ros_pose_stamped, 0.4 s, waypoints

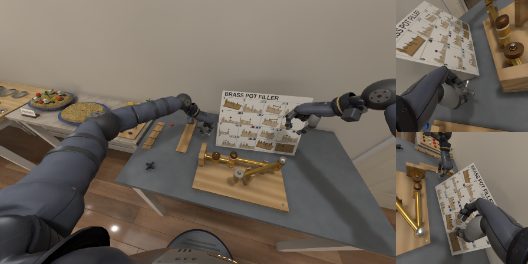R 540 -300 242, 0 0 -100, 70 71 0, 22, tips 15 29 124, 23 66 126, 7 65 125, -10 40 66, -22 39 60. L 624 52 77, 0 0 -100, -32 95 0, 7, tips 15 -32 124, 15 -63 125, 7 -44 63, -10 -41 56, -22 -41 51. Base. Camera 129 13 610, 67 11 -74, 16 -99 0
right_pose: {position: {x: 0.5403, y: -0.3003, z: 0.2419}, orientation: {x: -0.381, y: -0.925, z: 0.001, w: 0.000}}
right_gripper: {position: 0.0219}
right_thumb: {thumb_x: 0.0150, thumb_y: 0.0285, thumb_z: 0.1242}
right_index: {index_x: 0.0234, index_y: 0.0655, index_z: 0.1256}
right_middle: {middle_x: 0.0066, middle_y: 0.0653, middle_z: 0.1252}
right_ring: {ring_x: -0.0097, ring_y: 0.0400, ring_z: 0.0658}
right_little: {little_x: -0.0217, little_y: 0.0391, little_z: 0.0596}
left_pose: {position: {x: 0.6241, y: 0.0523, z: 0.0766}, orientation: {x: -0.162, y: 0.987, z: 0.001, w: 0.000}}
left_gripper: {position: 0.0066}
left_thumb: {thumb_x: 0.0148, thumb_y: -0.0323, thumb_z: 0.1239}
left_index: {index_x: 0.0153, index_y: -0.0634, index_z: 0.1250}
left_middle: {middle_x: 0.0066, middle_y: -0.0445, middle_z: 0.0630}
left_ring: {ring_x: -0.0102, ring_y: -0.0415, ring_z: 0.0565}
left_little: {little_x: -0.0217, little_y: -0.0412, little_z: 0.0511}
base: {forward: 0.0000, left: 0.0000, turn_left: 0.000}

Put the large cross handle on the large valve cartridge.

right_pose: {position: {x: 0.5401, y: -0.3006, z: 0.2424}, orientation: {x: -0.384, y: -0.923, z: 0.000, w: 0.000}}
right_gripper: {position: 0.0227}
right_thumb: {thumb_x: 0.0149, thumb_y: 0.0281, thumb_z: 0.1242}
right_index: {index_x: 0.0234, index_y: 0.0658, index_z: 0.1256}
right_middle: {middle_x: 0.0068, middle_y: 0.0657, middle_z: 0.1255}
right_ring: {ring_x: -0.0097, ring_y: 0.0399, ring_z: 0.0658}
right_little: {little_x: -0.0215, little_y: 0.0392, little_z: 0.0596}
left_pose: {position: {x: 0.5639, y: 0.0128, z: 0.1258}, orientation: {x: -0.248, y: 0.969, z: 0.002, w: -0.002}}
left_gripper: {position: 0.0000}
left_thumb: {thumb_x: 0.0171, thumb_y: -0.0504, thumb_z: 0.1179}
left_index: {index_x: 0.0183, index_y: -0.0447, index_z: 0.1187}
left_middle: {middle_x: 0.0066, middle_y: -0.0445, middle_z: 0.0629}
left_ring: {ring_x: -0.0105, ring_y: -0.0424, ring_z: 0.0561}
left_little: {little_x: -0.0209, little_y: -0.0400, little_z: 0.0526}
base: {forward: 0.0000, left: 0.0000, turn_left: 0.001}
